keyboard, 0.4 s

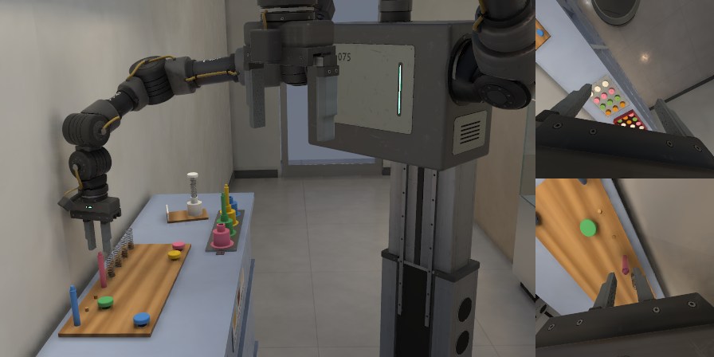R -427 534 1299, -1 100 0, -96 -1 29, 30. L 22 132 693, 0 100 0, 66 0 -75, 110. Base. Camera 657, -1 28 96, 100 3 0

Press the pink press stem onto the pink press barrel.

R> a1 f49
